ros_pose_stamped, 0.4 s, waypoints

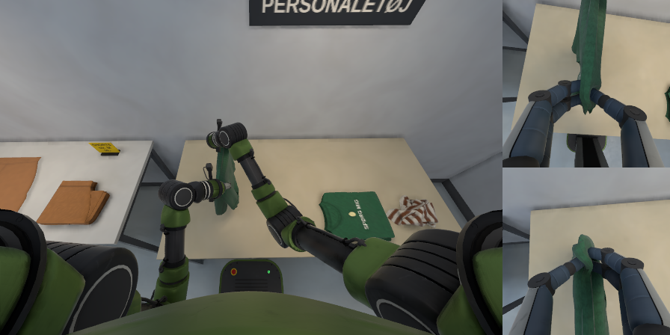R 632 133 1201, 54 0 -84, 3 -100 2, 2, tips 0 -9 142, 12 10 145, -12 10 145. L 421 132 1201, 54 -1 -84, 3 -100 2, 3, tips 0 10 142, 12 -10 145, -12 -10 144. Base. Head 0 57. Camera 103 2 1831, 54 0 -84, 0 -100 0
right_pose: {position: {x: 0.6318, y: 0.1334, z: 1.2014}, orientation: {x: 0.959, y: 0.016, z: 0.283, w: 0.006}}
right_gripper: {position: 0.0017}
right_thumb: {thumb_x: 0.0000, thumb_y: -0.0089, thumb_z: 0.1425}
right_index: {index_x: 0.0115, index_y: 0.0098, index_z: 0.1446}
right_middle: {middle_x: -0.0115, middle_y: 0.0101, middle_z: 0.1448}
left_pose: {position: {x: 0.4210, y: 0.1324, z: 1.2009}, orientation: {x: 0.960, y: 0.016, z: 0.281, w: 0.008}}
left_gripper: {position: 0.0030}
left_thumb: {thumb_x: 0.0000, thumb_y: 0.0103, thumb_z: 0.1419}
left_index: {index_x: 0.0115, index_y: -0.0101, index_z: 0.1445}
left_middle: {middle_x: -0.0115, middle_y: -0.0097, middle_z: 0.1441}
base: {forward: 0.0000, left: 0.0000, turn_left: 0.000}
head: {pan: 0.001, tilt: 1.002}

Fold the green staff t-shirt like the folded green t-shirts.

right_pose: {position: {x: 0.6318, y: 0.1334, z: 1.2018}, orientation: {x: 0.959, y: 0.016, z: 0.284, w: 0.006}}
right_gripper: {position: 0.0000}
right_thumb: {thumb_x: 0.0000, thumb_y: 0.0143, thumb_z: 0.1294}
right_index: {index_x: 0.0115, index_y: -0.0091, index_z: 0.1356}
right_middle: {middle_x: -0.0115, middle_y: -0.0087, middle_z: 0.1358}
left_pose: {position: {x: 0.4200, y: 0.1322, z: 1.2014}, orientation: {x: 0.959, y: 0.016, z: 0.281, w: 0.008}}
left_gripper: {position: 0.0000}
left_thumb: {thumb_x: 0.0000, thumb_y: -0.0115, thumb_z: 0.1291}
left_index: {index_x: 0.0115, index_y: 0.0082, index_z: 0.1358}
left_middle: {middle_x: -0.0115, middle_y: 0.0082, middle_z: 0.1355}
head: {pan: -0.001, tilt: 1.003}
